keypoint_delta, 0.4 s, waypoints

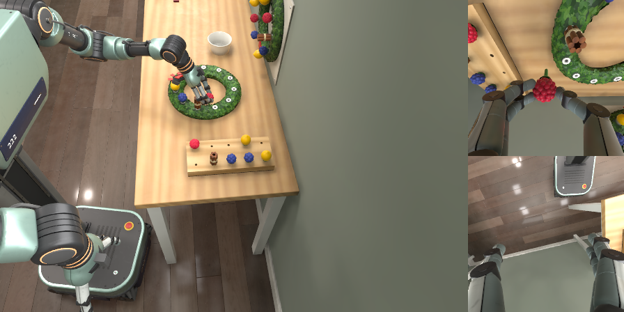R -233 706 173, 0 100 0, 8 0 100, 126, tips 0 -75 146, 12 74 147, -12 74 147. L -42 893 889, 49 87 -2, 2 1 100, 28, tips 0 22 145, 12 -24 147, -12 -23 146. Base. Camera 1048, 5 82 57, 100 -6 0

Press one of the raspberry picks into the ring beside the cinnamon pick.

R500500501 L523537555496502480497500510t500473487i500523491m500523491 B500500500
